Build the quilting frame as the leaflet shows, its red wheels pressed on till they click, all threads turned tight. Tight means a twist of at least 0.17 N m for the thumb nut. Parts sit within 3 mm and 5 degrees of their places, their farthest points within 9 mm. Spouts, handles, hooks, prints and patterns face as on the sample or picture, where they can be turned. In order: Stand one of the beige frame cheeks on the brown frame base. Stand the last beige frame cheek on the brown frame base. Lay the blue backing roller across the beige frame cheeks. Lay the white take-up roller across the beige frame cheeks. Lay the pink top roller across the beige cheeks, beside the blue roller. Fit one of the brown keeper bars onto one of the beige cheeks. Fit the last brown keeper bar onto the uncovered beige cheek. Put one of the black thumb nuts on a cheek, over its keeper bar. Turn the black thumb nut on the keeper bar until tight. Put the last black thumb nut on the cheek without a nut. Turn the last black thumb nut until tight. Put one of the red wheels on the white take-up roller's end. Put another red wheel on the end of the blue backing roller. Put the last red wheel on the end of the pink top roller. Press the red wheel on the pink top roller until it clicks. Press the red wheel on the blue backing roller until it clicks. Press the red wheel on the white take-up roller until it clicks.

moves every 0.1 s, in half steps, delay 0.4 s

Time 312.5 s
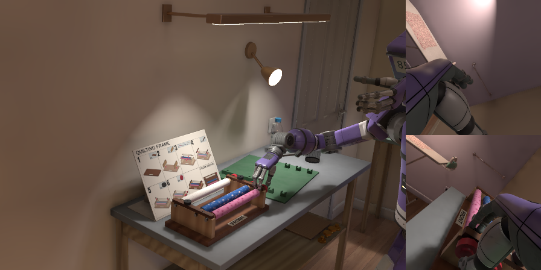C518 R566678647480595476439468427054t515512624i524580625m506582625r490540564e649653719 L607556536402500519518472594096t515512623i521394624m504394625r487393622e714567508

hold
R500498502i500503500
R502498502m500499500
R500486504502500504500i500503501
R496472506505500508500i500501500
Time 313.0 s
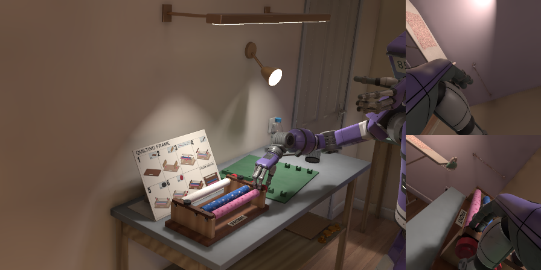C518 R566678647480595476439468427056t515511624i524581625m507583626r490540566e649652719 L607556536402500519518472594096t515512623i521394624m504394625r487393622e714567508

R485472517515500517500i500498500
R474484528524500526500
R474500528524500526500
R478512522516500521500
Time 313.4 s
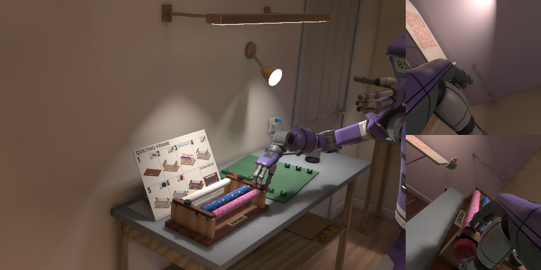C518 R566675648477595477440468427057t515511624i524584626m507582626r490540566e649651719 L606556536402501519518472594096t515512623i521394624m504394625r487393622e714567508

R487522513509500511500
R491524507
R496522504
R496518504t500502501i500498500m500498500
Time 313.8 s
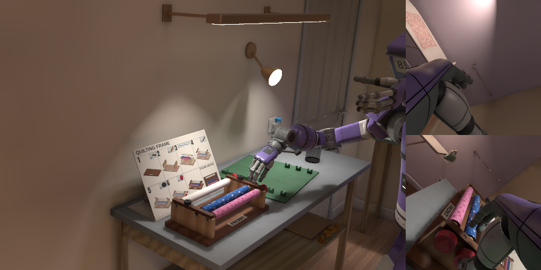C518 R560674654461592491445469422056t515511624i524582625m507582626r490540566e650650721 L606556536402501519518472594096t515512623i521394624m504394625r487393622e714567508

R494510498t500505501i500495500m500495500
R493502491t500505500i500495500m500494500
Rt500504500i500495500m500494500
Rt500504500i500495500m500495500
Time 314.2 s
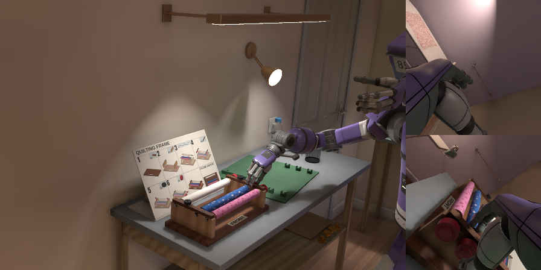C518 R559678655460591493446470422055t515512624i524582625m507582626r490540566e650651720 L606556536402501519518472594096t515512623i521394624m504394625r487393622e714567508

Rt500504500i500495500m500495500
R500502500500500500500t500499500i500495500m500494500
Ri500499500
Rm500494500
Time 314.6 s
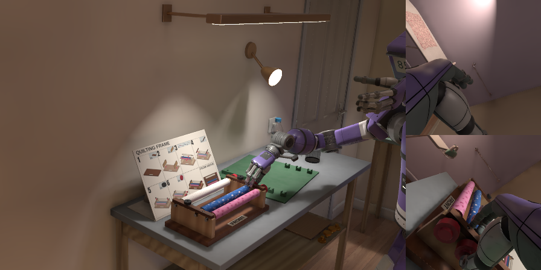C518 R558678654460591493446470422044t515516625i524575625m506576626r490540566e649652719 L606556536402500519518472594096t515512623i521394624m504394625r487393622e714567508

Ri500501500m500493499
Rm500493499
Rt500504500i500498500m500496499
Rt501517497i499491498m500491497r500500498
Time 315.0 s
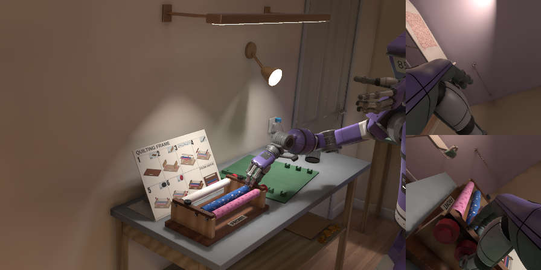C518 R558678654459591492446469422043t515515625i524573626m506573626r490540566e649652719 L606556536402501519518472594096t515512623i521394624m504394625r487393622e714567508

Rt503533492i498484496m499484494r500500497
Rt504545483i498478493m499477490r500500497
Rm499477490r500500497
Rt504542483i498477493m499475490r500500497
Rr500500497
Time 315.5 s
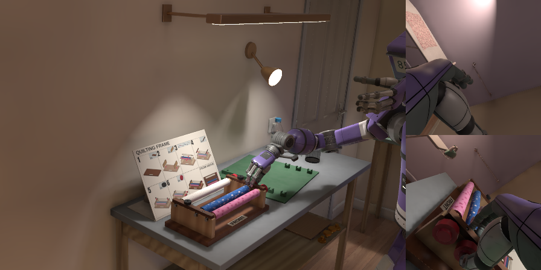C518 R558678654459591492446469422036t515519624i523570625m506571625r490540564e649652719 L606556536402501519518472594096t515512623i521394624m504394625r487393622e714567508

Rr500500497
Rr500501497
Ri497477492
Rr500501498
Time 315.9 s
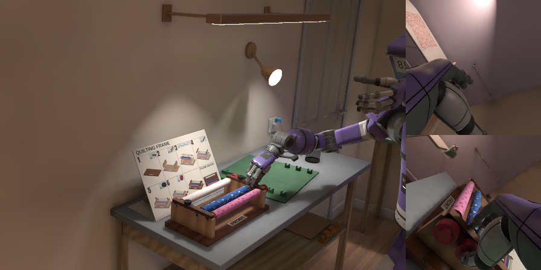C518 R558678654460591493446470422034t515521624i524570625m504569626r490540560e649652719 L607556536402500519518472594096t515512623i521394624m504394625r487393622e714567508

Rr500501498
hold
Rr500501499
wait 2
R500500500500500500500
hold
Rt504542483
hold
Rt504541484i497478493m501477490
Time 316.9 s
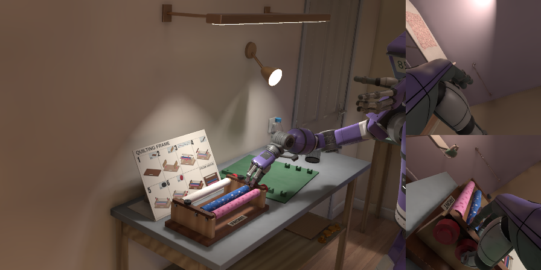C518 R558678654460591493445470422034t515521624i524570625m504569626r490543556e649652719 L607556536402500519518472594096t515512623i521394624m504394625r487393622e714567508

Rt501521495i498489497m501489496
R500502500498500502500t500499500i501500500m500499500
R500504500i500501500m500501500
Rt500499500i500502500m499502500
Rt500499500i500502500m499502500
Rt500498500i500503500m500502500
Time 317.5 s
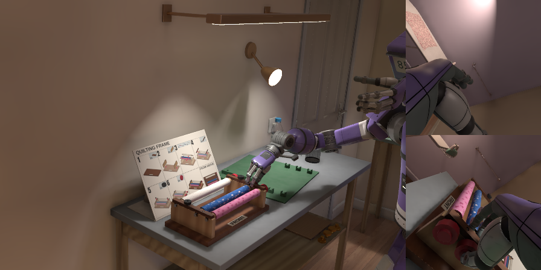C518 R558678654460591493445470422036t514519624i524570625m504570626r490543556e649652719 L606556536402500519518472594096t515512623i521394624m504394625r487393622e714567508

Rt501494500i500509500m501508500r500498504
Rt501493500i500510500m502512499r500499505
Rt500495500i500506500m502509499r500499505
Rt500499500m502503500r500499506
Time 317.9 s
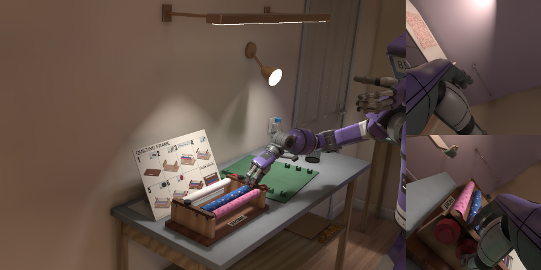C518 R558678654459591493446469422041t514517624i524573625m503573626r490543556e649652719 L606556536402501519518472594096t515512623i521394624m504394625r487393622e714567508

Ri499502500r500499505
hold
Ri499503500m501501500r500500502
R500500500i500503500
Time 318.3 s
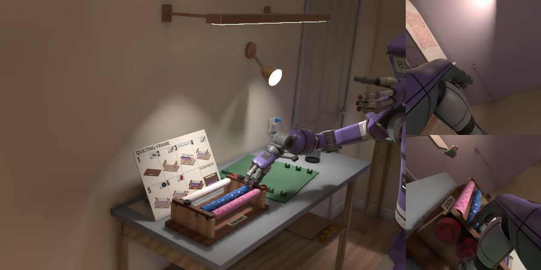C518 R558678654459591493446469422056t515511624i524581625m506583625r490541562e649652719 L607556536402500519518472594096t515512623i521394624m504394625r487393622e714567508

R500498500
R500498500i500503500
R500486502m499500500
R500470502i500501500
R483460519i500499500
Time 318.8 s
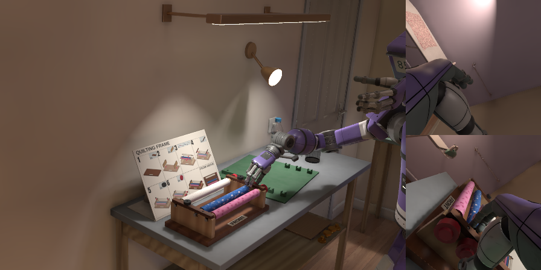C518 R558678654459591493446469422056t515511624i523581625m507583625r490540566e649652719 L606556536402501519518472594096t515512623i521394624m504394625r487393622e714567508

R455464541m500499500
R433476561
R427492567
R440512556
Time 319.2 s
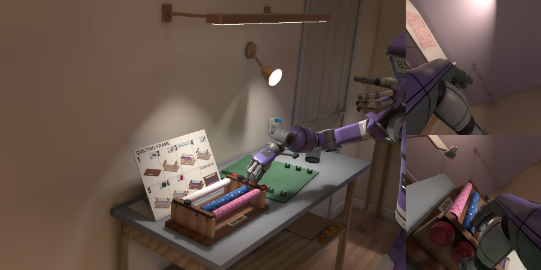C518 R557673655459591493446469422057t515511624i523583625m506583625r490540566e648650720 L607556536402500519518472594096t515512623i521394624m504394625r487393622e714567508

R457528539
R478536520
R489532511
R494524506
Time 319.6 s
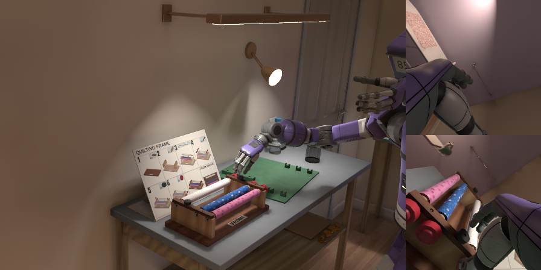C518 R544671668460591492446469422056t515511624i523583625m506582625r490540566e642646717 L606556536402501519518472594096t515512623i521394624m504394625r487393622e714567508

R496518502
R496512498t500505500i500495500m500495500
R494504494
R492504493t500505500m500495500
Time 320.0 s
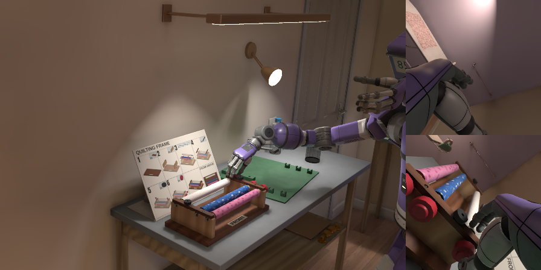C518 R540677671459591492446469422056t515511624i523583625m506582625r490540566e641648715 L606556536402501519518472594096t515512623i521394624m504394625r487393622e714567508

Rt500504500i500495500m500495500
Rt500499500i500495500m500495500
Ri500495500m500495500
Ri500495500m500495500
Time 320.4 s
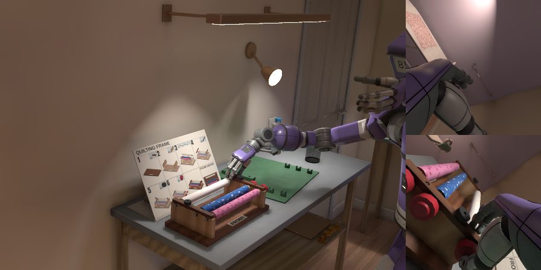C518 R539678670459591492446469422048t515516624i523579625m506577625r490540566e641648713 L607556536402500519518472594096t515512623i521394624m504394625r487393622e714567508

Ri500495500m500500499
Ri500494500m500501500
R500506502i499494500
Ri499493499
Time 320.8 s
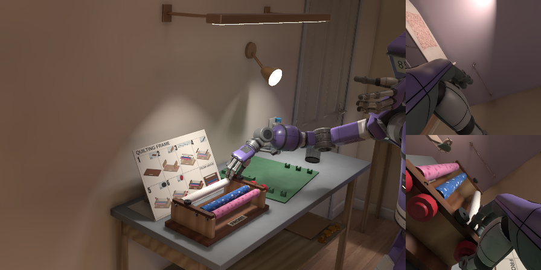C518 R539678669459591492446469422046t515514624i524577626m506572626r490540566e640648713 L607556536402501519518472594096t515512623i521394624m504394625r487393622e714567508

Ri499492499
hold
Ri500498500
Rt501513498i499495499m500494498r500500499
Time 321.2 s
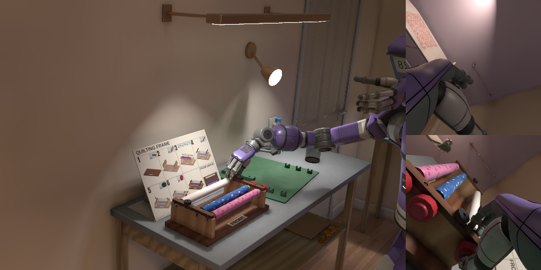C518 R539678669459591492446469422046t515514624i525576626m506573626r490540566e640648713 L607556536402500519518472594096t515512623i521394624m504394625r487393622e714567508

Rt502529494i498487497m500486496r500500497
Rt504542486i497479493m499479492
Rt504541485i497478493m499479492r500500497
Rt504542484i497476492m499477491r500500497
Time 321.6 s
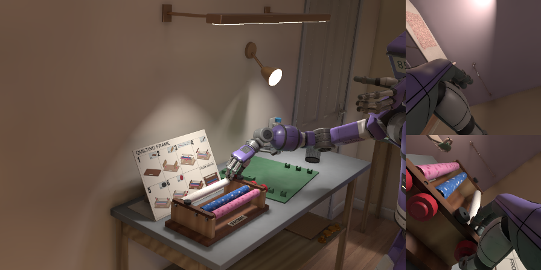C518 R539678669459591492446469422042t515515624i524572626m506573625r490540566e640648713 L606556536402500519518472594096t515512623i521394624m504394625r487393622e714567508

Rr500500497
Rr500500497
Rm501479491r500501497
Rt504542483r500501497
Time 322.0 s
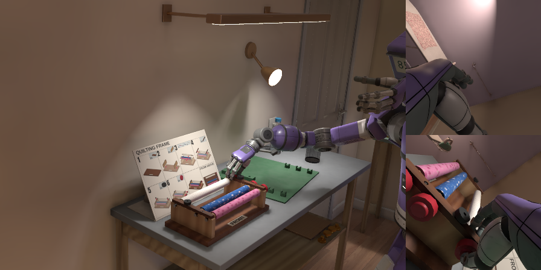C518 R539678669459591493446469422034t515520624i523569625m505570624r490540562e640648713 L607556536402500519518472594096t515512623i521394624m504394625r487393622e714567508

hold
Rr500501498
hold
Rr499501499
R500500500
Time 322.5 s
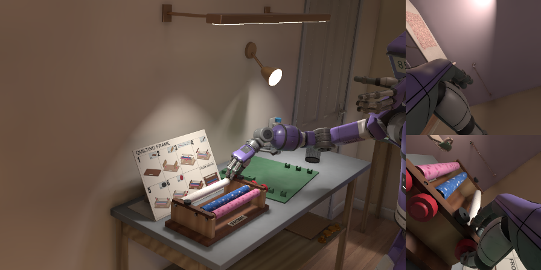C518 R539678670459591493445469422034t515520624i523569625m506569625r490542557e640648713 L607556536402500519518472594096t515512623i521394624m504394625r487393622e714567508

Rr500501500
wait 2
Rt502531490i498483495m499485494
R500502500t500509499i500495499m500495499
Rt500499500i500501500m500501500
Rt500499500i500501500
R500504500t500499500i500502500m500502500
Rt500499500i500502500m500502500
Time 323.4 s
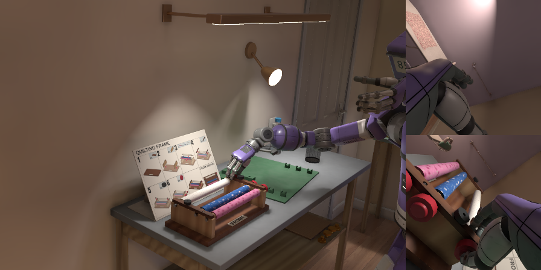C518 R539678670459591493445470422035t515519624i524569625m506569625r490543556e640648713 L607556536402500519518472594096t515512623i521394624m504394625r487393622e714567508

R500502500t500495500i500506500m500506500r500499502
Rt500492500i500511500m500513500r500499505
Rt500495500i500508500m500513500r500499505
Rm500505500r500499505
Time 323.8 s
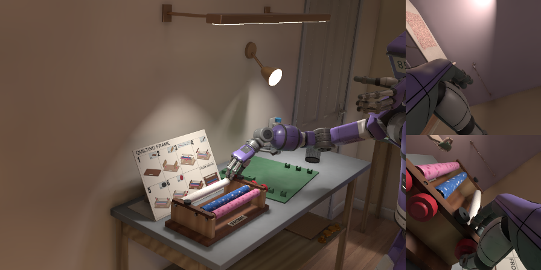C518 R539678670459591493446469422040t515517624i524572625m506572625r490543556e640648713 L607556536402500519518472594096t515512623i521394624m504394625r487393622e714567508

Ri500502500r500499505
Rt500501500i500502500r500499504
Ri500503500m500500501
R500500500r500499501
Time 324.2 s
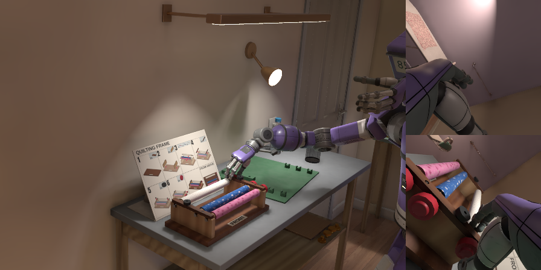C518 R539678670459591493446469422056t515511624i524581625m506584625r490542562e640648713 L607556536402500519518472594096t515512623i521394624m504394625r487393622e714567508

R502500500m501500501
R502500500i500503500
R504494500t500497500i500506500m501503500
R510474497t500491500i500513500m500509500
R524452496t500486500i500516499m499513499
